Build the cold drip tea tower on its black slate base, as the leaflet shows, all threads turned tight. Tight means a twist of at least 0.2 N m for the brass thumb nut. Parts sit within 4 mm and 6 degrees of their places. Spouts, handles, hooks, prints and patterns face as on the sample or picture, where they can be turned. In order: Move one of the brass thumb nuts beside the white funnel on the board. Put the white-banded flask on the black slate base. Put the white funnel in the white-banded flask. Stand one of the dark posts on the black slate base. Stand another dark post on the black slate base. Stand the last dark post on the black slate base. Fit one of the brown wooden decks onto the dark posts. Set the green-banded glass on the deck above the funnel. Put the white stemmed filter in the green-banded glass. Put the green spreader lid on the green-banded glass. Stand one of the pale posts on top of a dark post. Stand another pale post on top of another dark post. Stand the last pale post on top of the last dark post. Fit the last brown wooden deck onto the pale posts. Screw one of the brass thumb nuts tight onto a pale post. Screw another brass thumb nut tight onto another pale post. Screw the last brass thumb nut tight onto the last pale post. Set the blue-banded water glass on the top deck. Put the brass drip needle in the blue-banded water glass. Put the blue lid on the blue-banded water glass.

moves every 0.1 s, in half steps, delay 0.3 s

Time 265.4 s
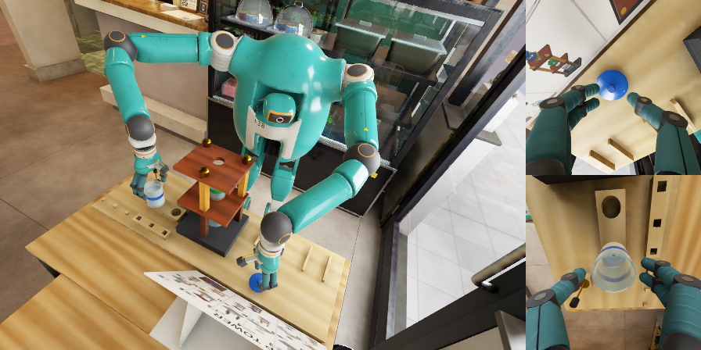C542 R430660397501600499456500410076t500452646i512546647m488545647e398571459 L526670330501600500467501594038t500528646i512473647m488473647e580591376

Rt500503500i500495500m500495500
Rt500503500i500495500m500495500
Rt500504500i500495500m500495500
Rt500504500i500495500m500495500
Rt500505500i500495500m500495500
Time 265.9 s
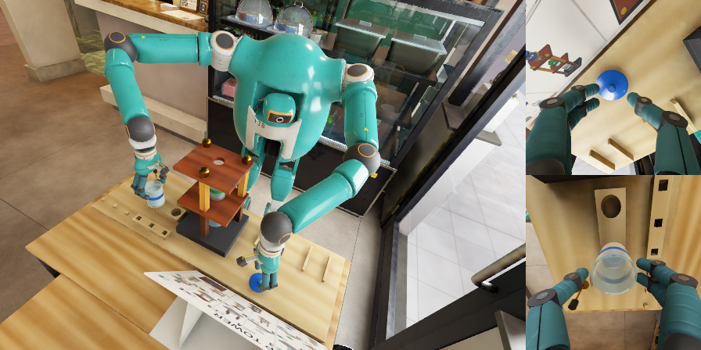C542 R430661397501600499456500410067t500455646i512540647m488539647e398571458 L526670330501600500467501594038t500528646i512473647m488473647e580590376

Rt500505500i500495500m500501500
Rt500505500i500495500m500501500
R500498500t500502499i500498499m500498499
R500488500t500507499i500494499m500493499
R500474500t500512498i500490498m500489499
R500450500t500514498i500489498m500489499
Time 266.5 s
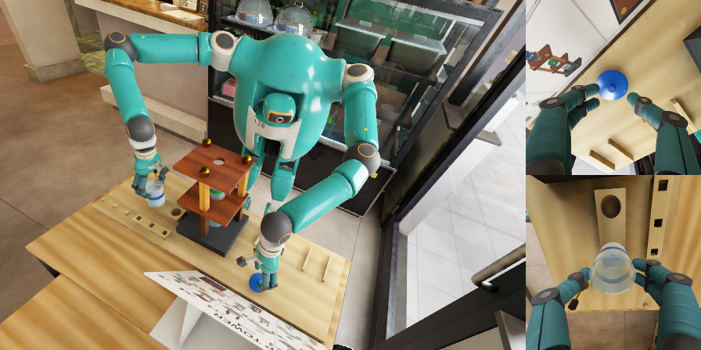C542 R430661397501600499456500410056t500461646i512534647m488535647e398571458 L526670330501600500467501594038t500528646i512473647m488473647e580591376

R500426500t500514497i500488497m500489498
R500406500t500515497
R500396500
R500392500t500514497i500488498e500450516
R501390498e502450513
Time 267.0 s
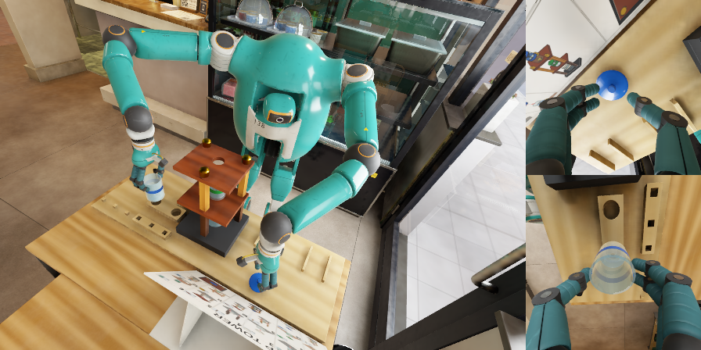C542 R430651397501600499456500410053t500463646i512533647m488532647e398566461 L526670330501600500467501594038t500528646i512473647m488473647e580590376

R501390498
R503392499
R508392498
R517396493
R534400489
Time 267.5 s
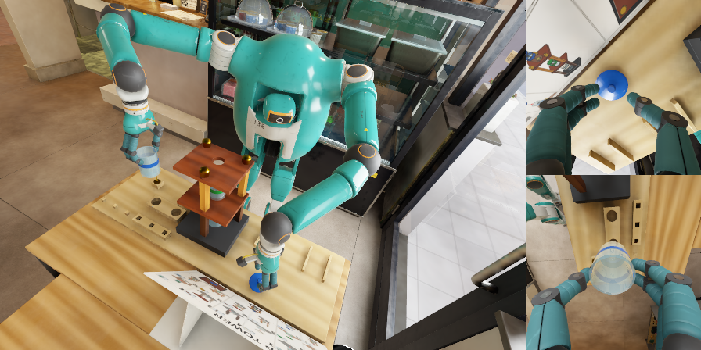C542 R430621397501600499456500410052t500463645i512533647m488532647e398554465 L526670331502600500467501594038t500528646i512473647m488473647e581591376

R549408486
R563420480e524468452
R579432477e531470439
R590448474e536480431
R598464471e544482424
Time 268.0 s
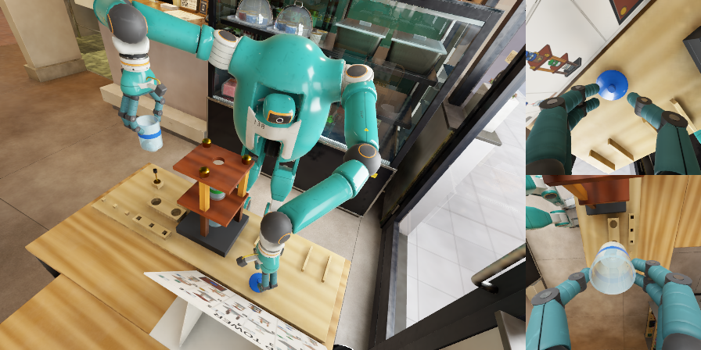C542 R437593395501600499456500410052t500463645i512532647m488532647e401546461 L526670330501600500467501594038t500528646i512473647m488473647e581591376

R599472470
R602480471
R602488471
R598496471
R577512476
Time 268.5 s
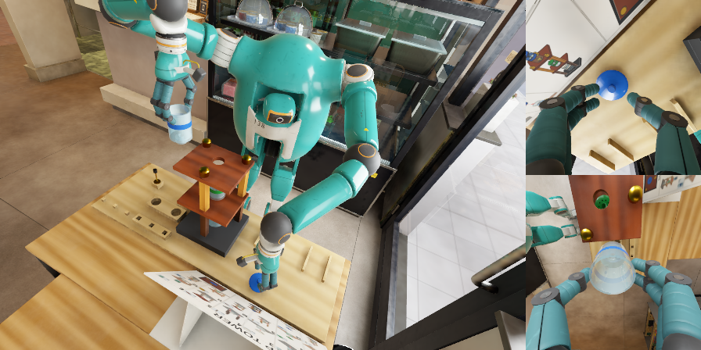C542 R462579388500600500456500410052t500463645i512532647m488532647e412540442 L526670330501600500467501594038t500528646i512473647m488473647e581591376

R554524484
R529526493 L499500502
R508522498e501504498
R500514500
L500500500
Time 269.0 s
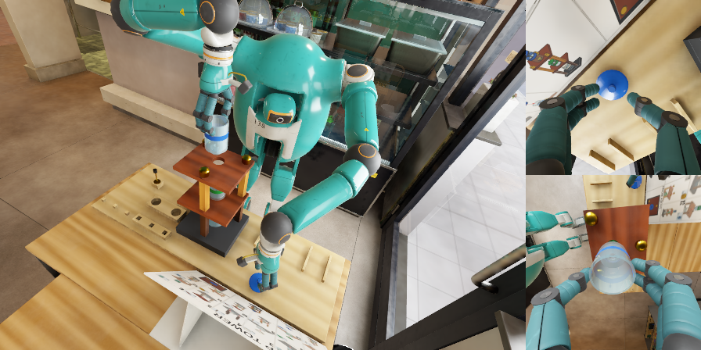C542 R484580382500600500456500410052t500463645i512532647m488532647e426539426 L526670330501600500467501594038t500528646i512473647m488473647e581591376

hold
hold
hold
hold
hold
